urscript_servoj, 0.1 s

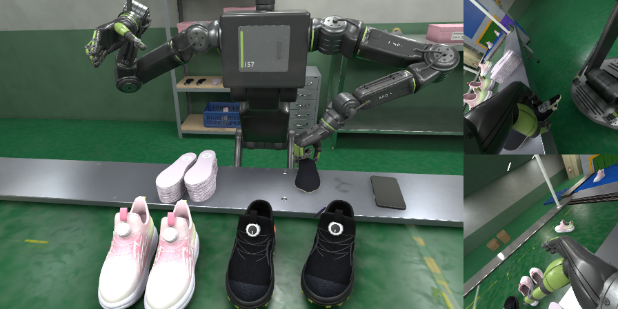R joints -2 62 47 144 -118 83 -71, 394 -346 395, 72 56 -41, 60 -80 -5, 96, tips 15 -12 123, 21 106 124, 4 106 125, -13 107 122, -28 104 102. L joints 56 71 -101 138 56 -34 -20, 234 147 8, 11 0 -99, -2 100 0, 19, tips 16 -22 125, 15 -68 126, 6 -43 73, -10 -40 64, -21 -39 58. Torso joints 397. Camera 1147 40 513, -88 -13 -46, -13 99 -3
servoj([-0.0270, 1.0754, 0.8176, 2.5066, -2.0651, 1.4525, -1.2463]) # right
rq_move(0) # right
set_thumb([0.015, -0.012, 0.123]) # right
set_index([0.021, 0.106, 0.124]) # right
set_middle([0.004, 0.106, 0.125]) # right
set_ring([-0.013, 0.107, 0.122]) # right
set_little([-0.028, 0.104, 0.102]) # right
servoj([0.9858, 1.2360, -1.7622, 2.4041, 0.9711, -0.5987, -0.3469]) # left
rq_move(205) # left
set_thumb([0.016, -0.022, 0.125]) # left
set_index([0.015, -0.068, 0.126]) # left
set_middle([0.006, -0.043, 0.073]) # left
set_ring([-0.010, -0.040, 0.064]) # left
set_little([-0.021, -0.039, 0.058]) # left
set_torso([0.397])

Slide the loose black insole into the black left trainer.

servoj([0.9649, 1.2516, -1.7681, 2.4263, 0.9366, -0.5968, -0.3394]) # left
rq_move(215) # left
set_thumb([0.015, -0.024, 0.124]) # left
set_index([0.015, -0.065, 0.126]) # left
set_ring([-0.010, -0.041, 0.064]) # left
